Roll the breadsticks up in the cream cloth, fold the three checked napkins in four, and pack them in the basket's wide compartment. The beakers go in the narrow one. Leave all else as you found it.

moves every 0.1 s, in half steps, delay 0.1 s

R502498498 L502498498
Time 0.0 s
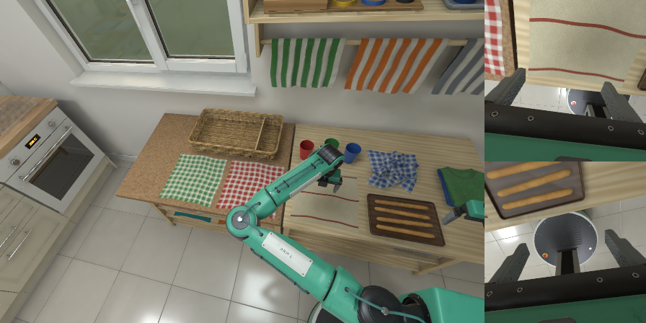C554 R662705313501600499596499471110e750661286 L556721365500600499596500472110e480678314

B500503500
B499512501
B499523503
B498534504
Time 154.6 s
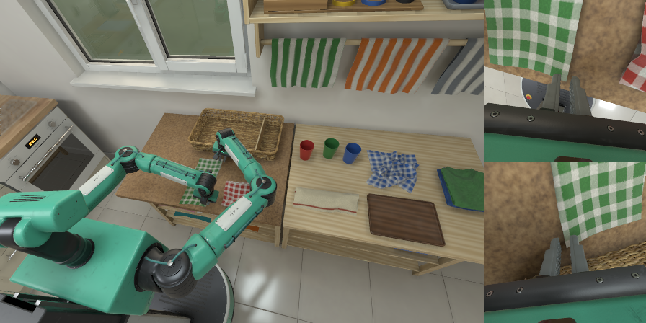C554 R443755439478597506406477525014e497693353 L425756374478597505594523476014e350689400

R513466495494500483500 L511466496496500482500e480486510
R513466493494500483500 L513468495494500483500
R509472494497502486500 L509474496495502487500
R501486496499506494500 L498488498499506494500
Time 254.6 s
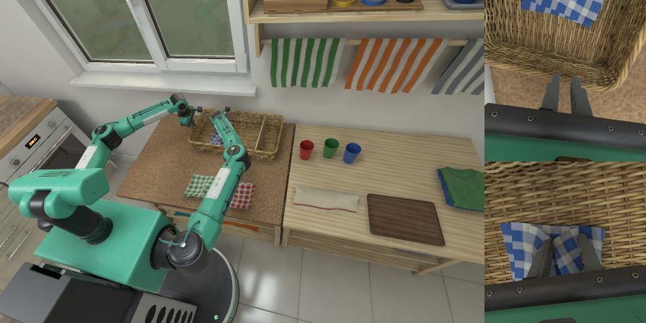C554 R450759493509593536597501474037e474687386 L402733485503599515474515405016e322679426

R505496495
R505498495502500500493
R505498495
R505498495500500500493
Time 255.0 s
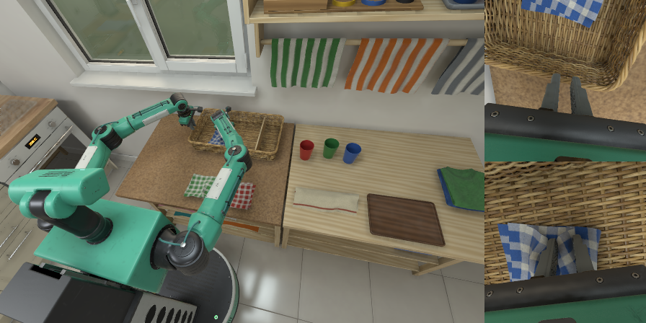C554 R451759492509593536597501474023e475687386 L402733485503599515474515405016e322679426

R507496496
R507496496500500500494
R505498495
R505498495500500500497
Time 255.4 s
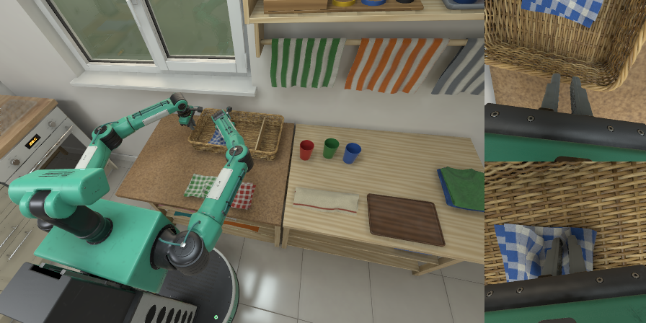C554 R453758492509593536597501474010e476687385 L402733485503599515474515405016e322679426

R505498495
R505498495500500500497
hold
R502496498
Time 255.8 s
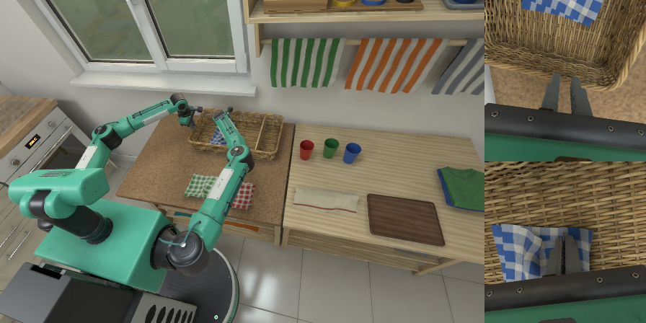C554 R454759492509593536597501474003e477687385 L402733485503599515474515405016e322679426

R503496497501500504500
R505496497502500508500
R509496494504500509504
R511494494504500509500
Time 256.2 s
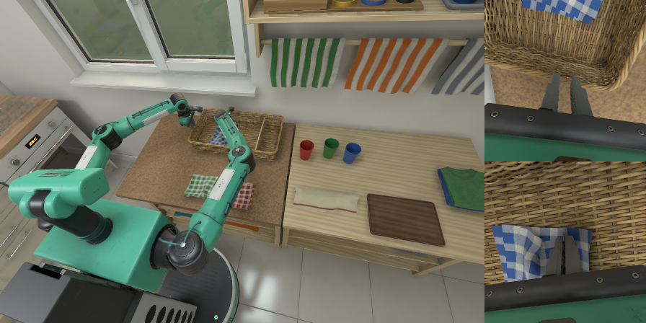C554 R455758492505593537597505474003e480687383 L402733485503599515474515405016e322679426

R509494496502500510500
R507496496502500510500
R507496496502500510500
R507496496502500510500
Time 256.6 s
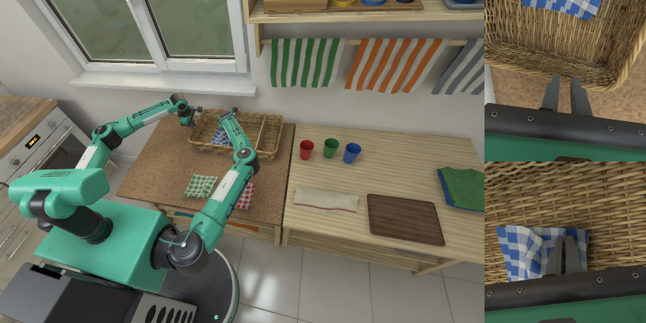C554 R457758491499592538596512474003e484689381 L402733485503599515474515405016e322679426

R505496497
hold
hold
hold
R499496496500500500510
